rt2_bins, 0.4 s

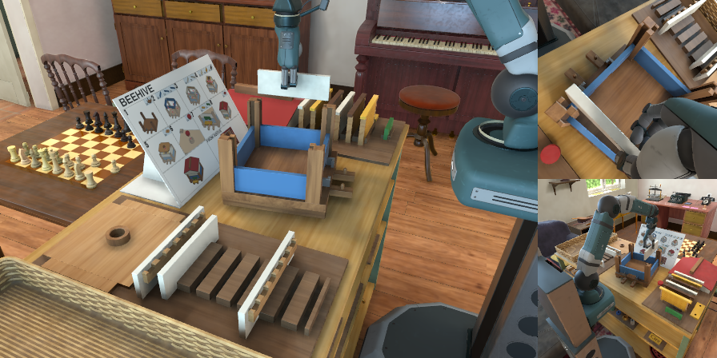R 580 -43 266, 10 -59 -80, -14 79 -60, 2, tips 18 53 119, 23 68 96, 5 71 101. Base. Camera 192 964 611, 35 -77 -53, -91 -42 0

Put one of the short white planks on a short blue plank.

0 135 116 119 128 129 138 255 128 128 128 128 128 128 128 128 128 128 128 128
